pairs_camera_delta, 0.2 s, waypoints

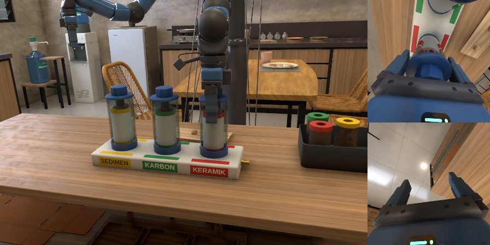R -497 -352 1454, 4 95 32, 39 28 -88, 94. L 79 -26 851, 4 95 32, 20 -32 93, 90. Base. Camera 409, -4 -95 -32

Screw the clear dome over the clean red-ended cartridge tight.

R: position x=+0 y=+0 z=+0 | L: position x=+0 y=+0 z=+0 grip=-40 | base forward=+0 left=+0 turn_left=+0.0
